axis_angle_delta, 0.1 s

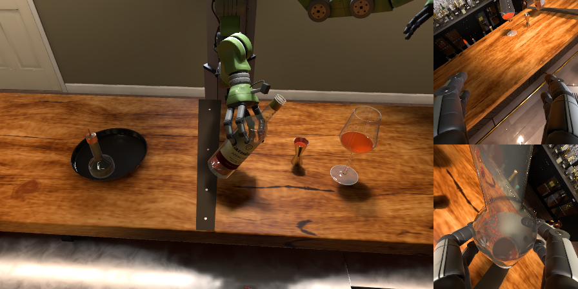R 568 -574 1251, 63 -37 -68, 4 -86 51, 57, tips 19 -38 146, 18 34 146, -18 40 146, -18 -42 147. L 673 223 1345, 27 -75 -60, -95 -12 -28, 126, tips 18 74 147, 18 -74 147, -18 -74 147, -18 74 147. Camera 1018 -1071 1851, -56 48 -68, 66 75 -1

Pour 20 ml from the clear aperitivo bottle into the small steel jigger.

right position: 0.1 -1.5 1.0; rotation: 0.70 -0.63 -0.33 9.1; gripper: 4.2; thumb: 0.0 3.1 -0.8; index: 0.0 -4.0 -1.5; middle: 0.0 -4.3 -1.4; ring: 0.0 4.4 -1.4
left position: 0.0 0.1 0.0; rotation: -0.54 -0.83 0.11 0.1
